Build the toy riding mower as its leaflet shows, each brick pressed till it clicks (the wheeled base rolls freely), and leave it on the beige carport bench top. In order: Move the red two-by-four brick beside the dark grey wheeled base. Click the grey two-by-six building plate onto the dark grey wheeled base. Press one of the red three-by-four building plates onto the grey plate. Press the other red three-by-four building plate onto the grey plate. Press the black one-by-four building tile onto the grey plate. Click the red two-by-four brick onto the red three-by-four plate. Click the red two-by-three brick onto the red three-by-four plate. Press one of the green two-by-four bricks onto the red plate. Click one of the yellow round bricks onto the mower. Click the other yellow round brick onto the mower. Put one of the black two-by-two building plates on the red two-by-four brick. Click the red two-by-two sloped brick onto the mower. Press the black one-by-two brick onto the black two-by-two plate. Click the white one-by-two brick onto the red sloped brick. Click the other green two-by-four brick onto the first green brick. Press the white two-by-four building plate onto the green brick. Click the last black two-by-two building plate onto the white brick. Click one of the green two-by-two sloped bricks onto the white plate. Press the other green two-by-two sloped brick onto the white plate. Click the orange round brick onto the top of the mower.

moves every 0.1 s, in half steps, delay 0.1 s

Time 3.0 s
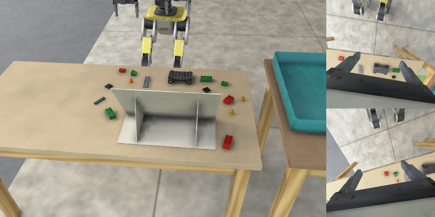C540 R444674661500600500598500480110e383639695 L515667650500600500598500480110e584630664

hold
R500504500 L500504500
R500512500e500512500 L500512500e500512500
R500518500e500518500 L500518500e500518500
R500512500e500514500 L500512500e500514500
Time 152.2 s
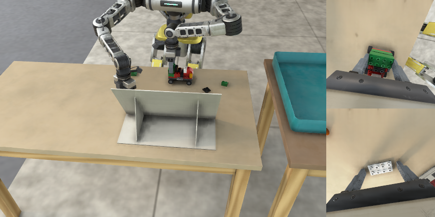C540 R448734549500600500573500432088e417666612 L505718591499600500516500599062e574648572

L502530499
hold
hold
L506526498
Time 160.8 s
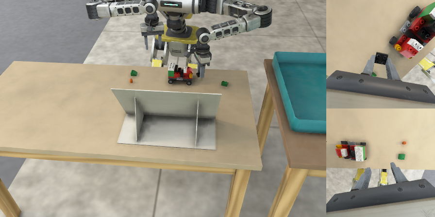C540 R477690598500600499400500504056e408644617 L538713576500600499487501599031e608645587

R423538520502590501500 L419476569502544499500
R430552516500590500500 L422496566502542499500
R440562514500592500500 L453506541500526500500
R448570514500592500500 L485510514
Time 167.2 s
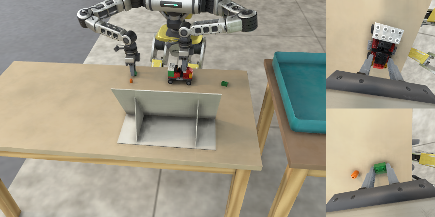C540 R452733605500600500508500600030e391666641 L522715588500600500516500599042e592646577

R526444495500440500500 L568452484500510500500
R536438495500422500500 L594462479501514502500
R544448493500412500500e523468455 L606482478500516500514
R549458489500410500500 L612502477500516500500
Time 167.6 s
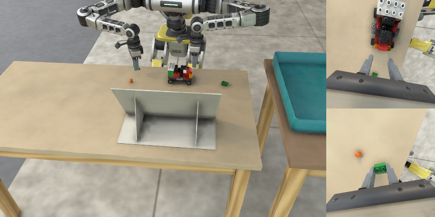C540 R459721603500600500455500589030e394660634 L541707584500600500525500597044e613644591

R551462491500410500500 L611518475500514500500
R553466490500408500500 L607534476499514498500
R555470490500408500500 L602546477499516498500
R559474489500408500500 L592564480500516500500
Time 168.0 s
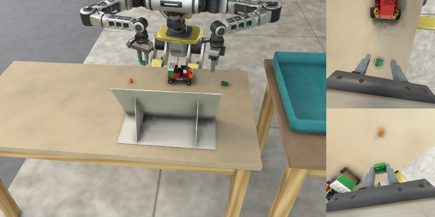C540 R471713601500600500408500539030e402656623 L565714579499600500536500593056e629650611

R561476488499410498500 L576574482500514500500
R561480488499410498500 L545556490499510498500
R561484490500408500500 L514530498
R561486490500408500500e558486460 L500510500
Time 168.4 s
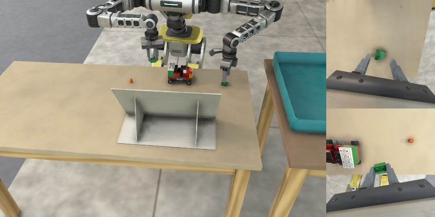C540 R482709599500600500402500480030e410655615 L576726577500600500543500590056e633653618

R563490488500408500500e558484462
R563494488499408498500
R563496490499408498500
R563500490500408500500
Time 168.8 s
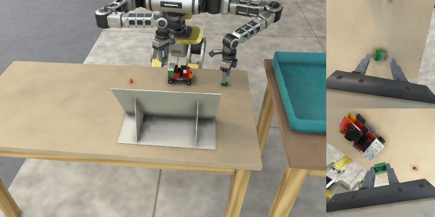C540 R496707597500600500439500421030e423652607 L576726577500600500543500590056e632654618

R559508489500416500500
R538512494499448498500
R512512499499482498500
L500500500
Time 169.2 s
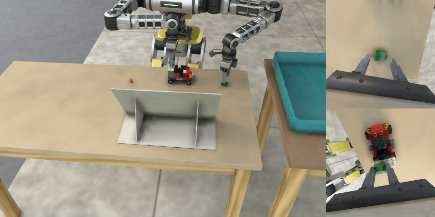C540 R507709595500600500484500401030e435653603 L576726577500600500543500590056e632653618

R498502499500500500500
hold
R500500500
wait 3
R504504499 L499514498
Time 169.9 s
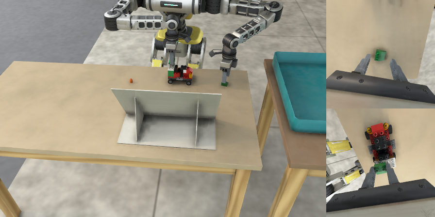C540 R506709595500600500484500401030e435653603 L576726577500600500543500590056e633653618

R506508498 L498528499e496498486
R504510499 L498532501e495498487
R499508502 L500526500e495500489
R497508505 L500518500
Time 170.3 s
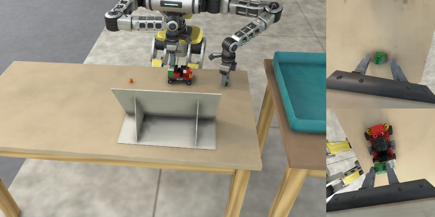C540 R507711595500600500484500401030e435654602 L575732577500600500543500590056e631653615

R497508505 L499508498
R499506502 L500504500
R502506499
R502514499
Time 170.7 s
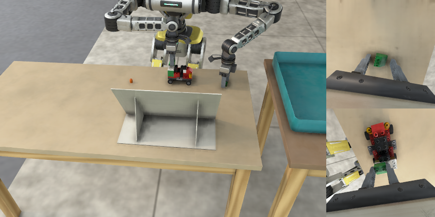C540 R507711595500600500484500401030e435654603 L575734577500600500543500590056e631653615

R500520500
R498520501
hold
hold
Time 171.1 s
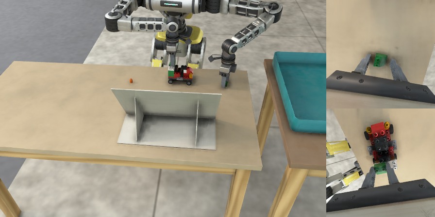C540 R507712595500600500484500401030e435655602 L575734577500600500543500590056e631653615

hold
R498508501
R498502501501500502515 L499500498500500500460
R498500501500500500512 L500500500500500500460
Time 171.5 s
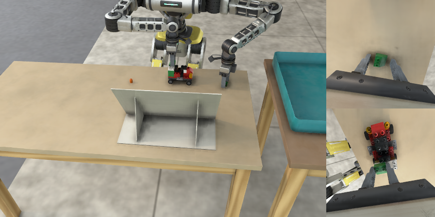C540 R507712595500600500484500401030e435655602 L575734577500600500543500590047e631653615

L500500500500500500460
L500500500500500500490
L500500500500500500490
L500500500500500500490
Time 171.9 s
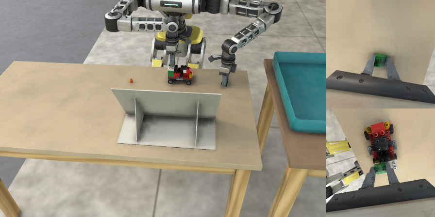C540 R507712595500600500484500401030e435655603 L575734577500600500543500590030e631653615

hold
hold
R498494501500502500500 L496492501500496500500
R487462505500510500500 L474456503500472500500
R470434512500522500500 L448418507500446500500
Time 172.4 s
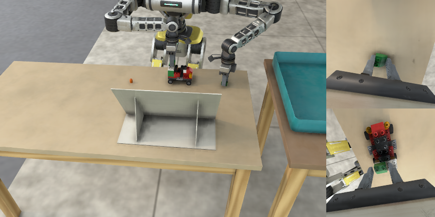C540 R506709596500600500481500402042e434653603 L573730577500600500534500594030e631653614

R436450523500546500500 L424412512500430500500
R404482527502566499497 L407424514502420499500
R387506519502576499500 L393438516502416499500e437466409
R386520505502578501500 L386448515500416500500e417464404
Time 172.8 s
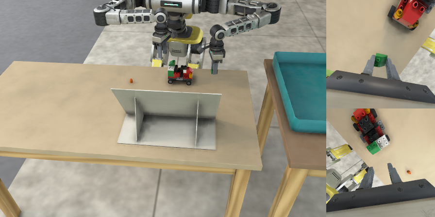C540 R487703600501600500440500420039e415650611 L553712580500600500478500597030e622648600

R390532490501578502500 L384458516500416500500e406464409
R395542478501578502500 L382468517500414500500
R404550465500578500500 L378474518500414500500
R412560455500578500500 L377484518501414502500
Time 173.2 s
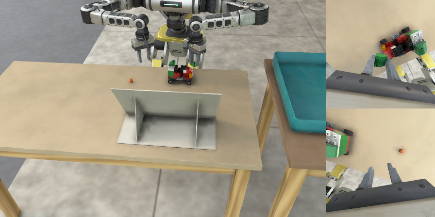C540 R464711596500600500405500468039e399655626 L527704583501600500424501565030e599641581

R420568449501576502500 L377496518501416502500e372482453
R432568447501570502500 L387504517500422500500
R460550467500544500500 L430508510498450501500
R489526488498516501500 L476510504
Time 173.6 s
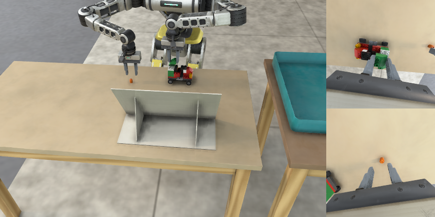C540 R451724586500600501401500514039e395660631 L505704587501600500402501520030e578638574

R501510498
L501504498
hold
hold
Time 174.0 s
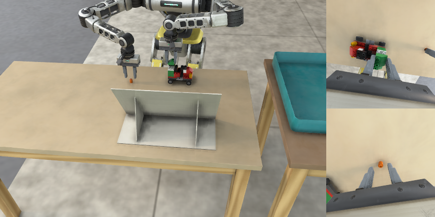C540 R450726586500600500401500517039e395661632 L504706587500600500401500517030e574639573

hold
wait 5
R500512500 L500508500
R500526500 L500518500
R500530500 L498522501
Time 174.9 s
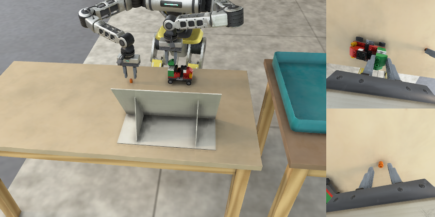C540 R450728586500600500401500517039e396663632 L505707587500600500401500517030e574640573

R500524500 L498520501
R500516500 L501516502
R500510500 L501512504
L501506504
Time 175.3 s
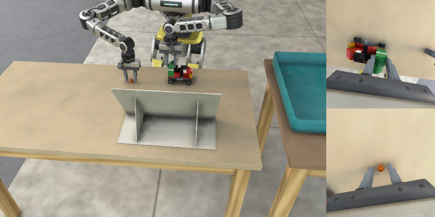C540 R450733586500600500401500517039e396664631 L504711587500600500401500517030e574642573

L501504502
L500506500
L500508500
L500514500
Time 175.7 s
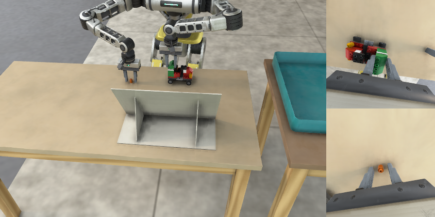C540 R450733586500600500401500517039e396665631 L504712587500600500401500517030e574642573

L500520500
L502518499
L502516499
hold
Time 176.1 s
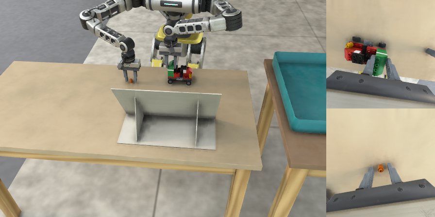C540 R450733586500600500401500517039e396664632 L504713587500600499401500517030e573643573

hold
hold
L502508499
R500500500500500500461 L502502499502500501514
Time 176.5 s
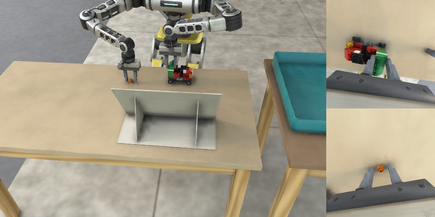C540 R450733586500600500401500517039e396665632 L504713587500600499401500517030e573643573

L500500500501500502511
hold
L500500500500500500500
L501494498
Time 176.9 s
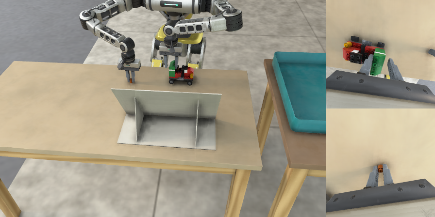C540 R450733586500600500401500517014e396665632 L504713587500600500401500517041e574643573

L501462489
R504492501 L505430474
R524452504 L520448441
R548410508e512458474 L535484412
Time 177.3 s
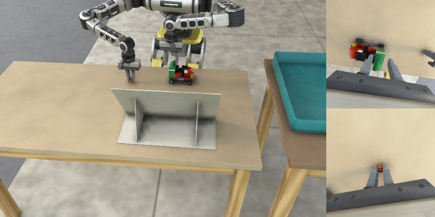C540 R451731586500600500401500517014e396664631 L505703583500600500401500517041e576639573

R573402512 L556510407
R593414517 L572524419
R607430521 L585534438e572518522
R615444521 L595540454e576516530
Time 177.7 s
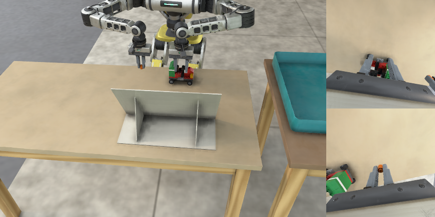C540 R472709590500600499401500517014e406655619 L521707563500600500401500517041e591642577

R620458522 L601542474
R624470523 L596540487
R626484525 L559524497
R618498523 L520506499500500500500
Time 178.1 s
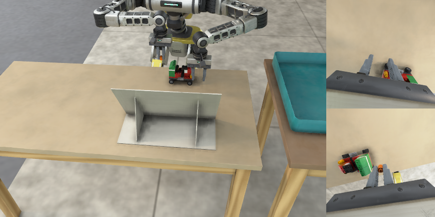C540 R499702595499600500401499517014e428651605 L540715559500600500401500517041e606646585

R572508514
R524512504 L498500501
hold
hold
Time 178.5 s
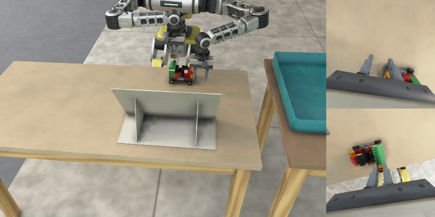C540 R508704597500600500401500517014e436652602 L540715559500600500401500517041e606646585

hold
hold
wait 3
R503502497
R507504496500498500500
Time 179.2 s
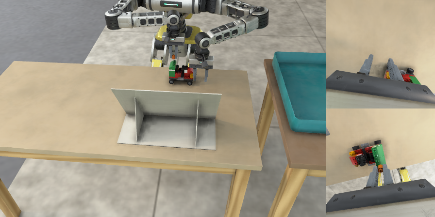C540 R508704597500600500401500517014e436652602 L540715559500600500401500517041e606646585

R508506498
R504508499
R500508500
R500508500
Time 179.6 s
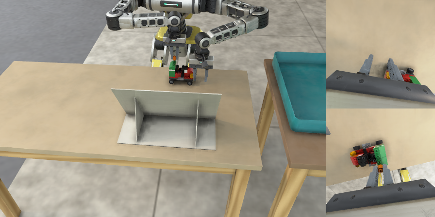C540 R509705596500600500401500516014e437653602 L540715559500600500401500517041e606646585

R502508501
R503506503
R501504502
R498506501
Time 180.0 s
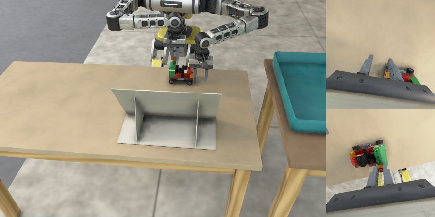C540 R510706597500600500401500516014e438653602 L540715559500600500401500517041e606646585

R498510501
R498512501
R498514501
hold
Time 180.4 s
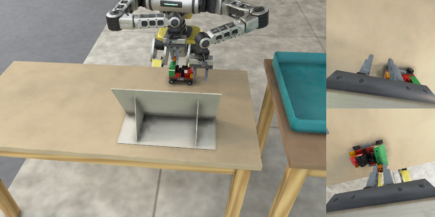C540 R510706597500600500401500516014e437653602 L540715559500600500401500517041e606646585

hold
hold
R498504501
R498496501
R500494500
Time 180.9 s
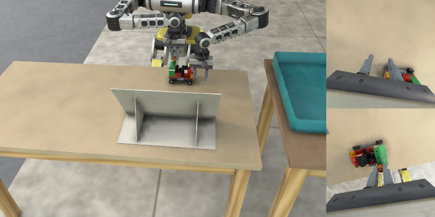C540 R509706597500600500401500516014e437653602 L540715559500600500401500517041e606646585

hold
hold
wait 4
R501502502
hold
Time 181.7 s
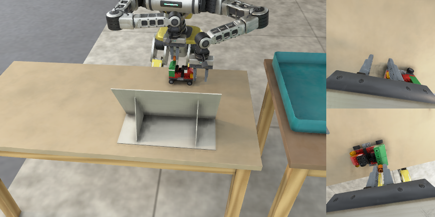C540 R509706597500600500401500516014e438653602 L540715559500600500401500517041e606646585

R501502502
R500504500
hold
R500504500
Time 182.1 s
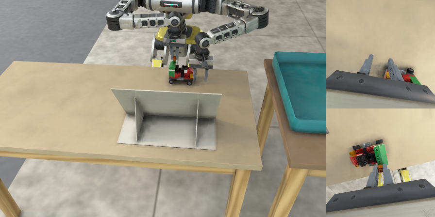C540 R510706597500600500401500516014e438653602 L540715559500600500401500517041e606646585

R500504500
R500506500
R500510500
R500512500
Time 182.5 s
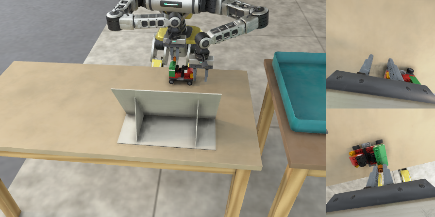C540 R510707597500600500401500516014e438654602 L540715559500600500401500517041e606646585

hold
R498508501
hold
hold
